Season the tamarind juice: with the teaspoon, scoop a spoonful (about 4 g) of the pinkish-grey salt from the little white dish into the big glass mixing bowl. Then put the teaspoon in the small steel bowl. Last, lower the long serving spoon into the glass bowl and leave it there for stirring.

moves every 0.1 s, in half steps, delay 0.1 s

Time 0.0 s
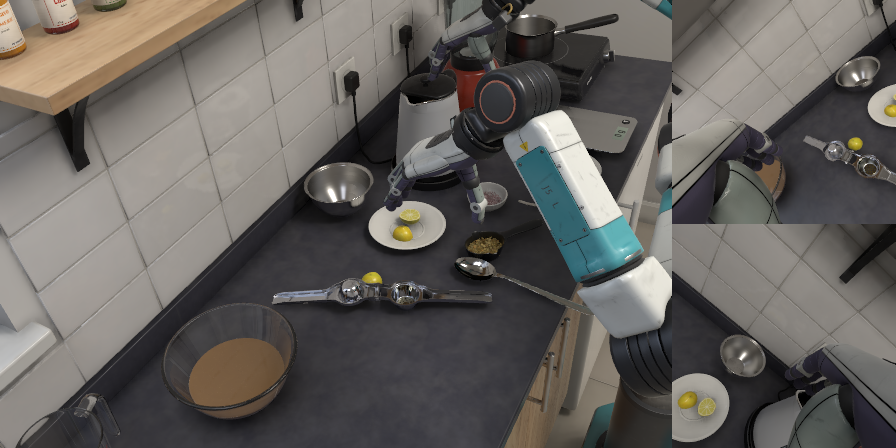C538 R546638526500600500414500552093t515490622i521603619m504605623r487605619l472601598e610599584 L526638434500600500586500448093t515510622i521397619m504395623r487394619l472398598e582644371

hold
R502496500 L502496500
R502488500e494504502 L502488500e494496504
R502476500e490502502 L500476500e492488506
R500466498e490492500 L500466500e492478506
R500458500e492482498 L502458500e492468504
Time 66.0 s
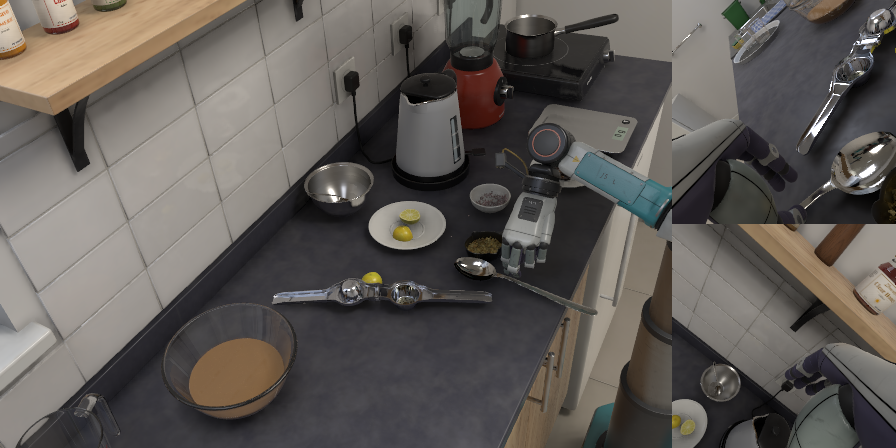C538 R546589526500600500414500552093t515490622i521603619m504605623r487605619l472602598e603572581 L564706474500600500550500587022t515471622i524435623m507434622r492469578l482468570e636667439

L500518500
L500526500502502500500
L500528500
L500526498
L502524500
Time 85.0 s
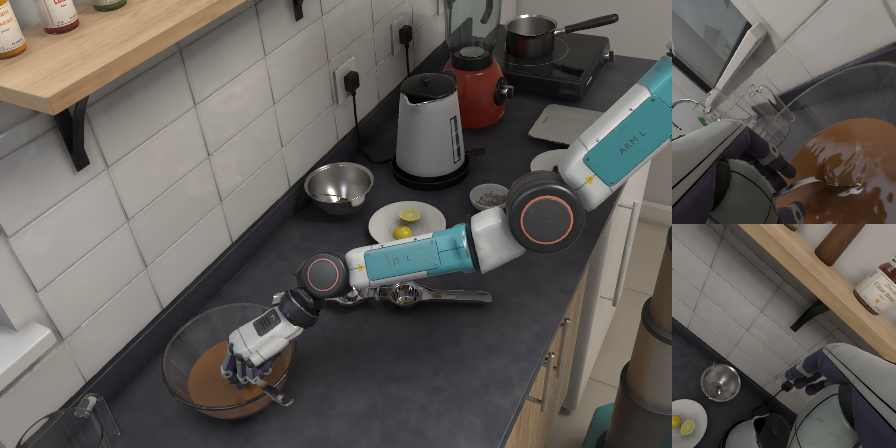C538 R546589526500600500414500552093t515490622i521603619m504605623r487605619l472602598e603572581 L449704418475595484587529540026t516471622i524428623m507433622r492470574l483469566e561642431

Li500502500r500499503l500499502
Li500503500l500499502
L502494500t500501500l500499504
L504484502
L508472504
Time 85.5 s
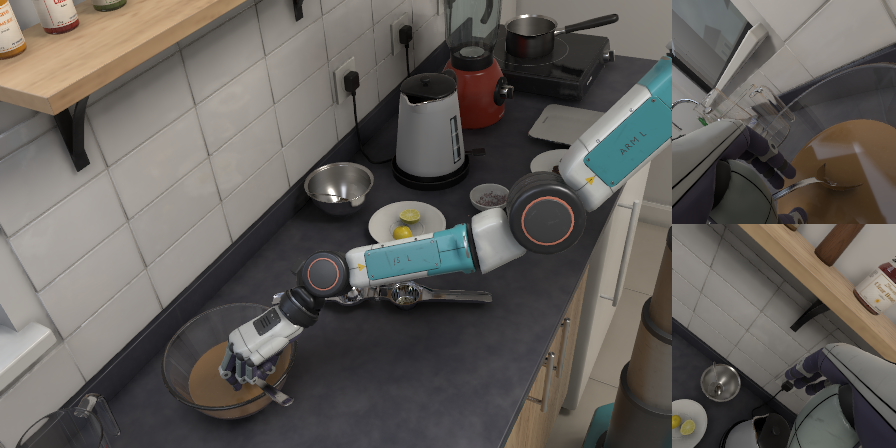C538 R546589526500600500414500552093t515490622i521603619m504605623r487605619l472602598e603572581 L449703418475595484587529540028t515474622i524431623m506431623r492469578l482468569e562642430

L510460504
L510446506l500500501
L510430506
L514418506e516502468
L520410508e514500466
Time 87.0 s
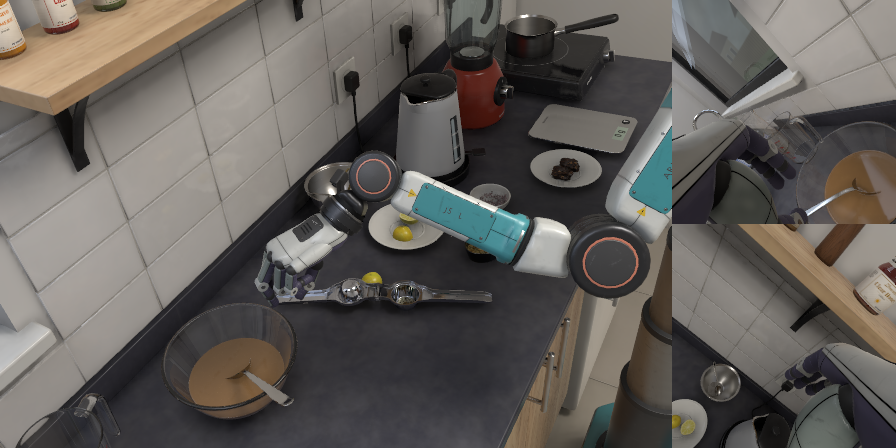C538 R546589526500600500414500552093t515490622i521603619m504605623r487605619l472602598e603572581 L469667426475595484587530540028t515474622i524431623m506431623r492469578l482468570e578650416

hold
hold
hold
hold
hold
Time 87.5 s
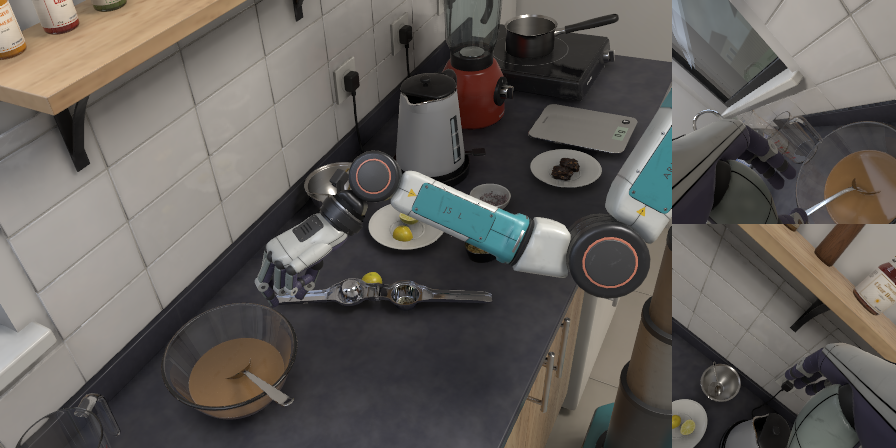C538 R546589526500600500414500552093t515490622i521603619m504605623r487605619l472602598e603572581 L469667426475595484587529540028t515474622i524431623m506431623r492469578l482468570e578650416

hold
hold
hold
hold
hold
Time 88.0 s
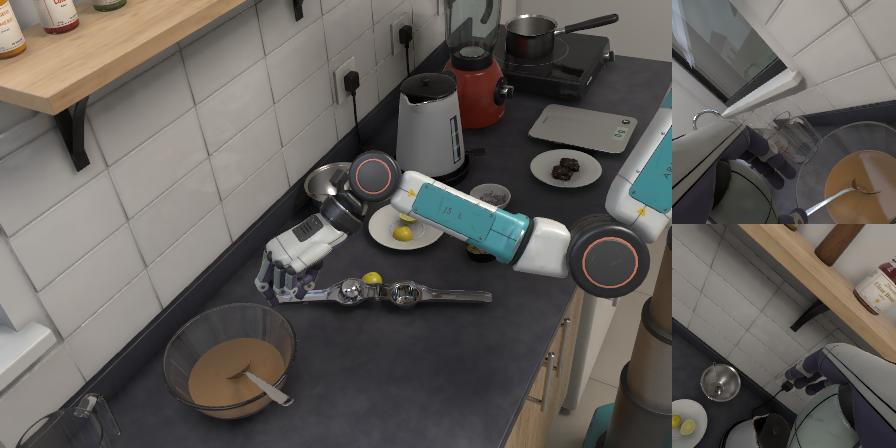C538 R546589526500600500414500552093t515490622i521603619m504605623r487605619l472602598e603572581 L469667426475595484587529540028t515474622i524431623m506431623r492469578l482468570e578650416

hold
hold
hold
hold
hold
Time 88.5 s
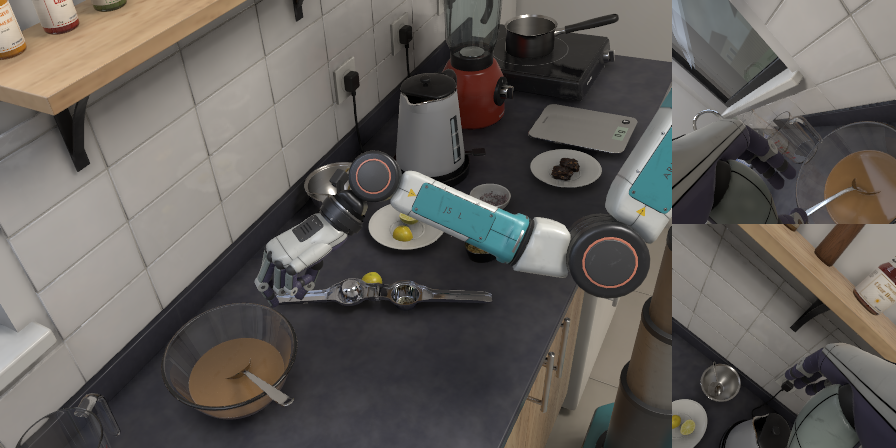C538 R546589526500600500414500552093t515490622i521603619m504605623r487605619l472602598e603572581 L469667426475595484587529540028t515474622i524431623m506431623r492469578l482468570e578650416

done
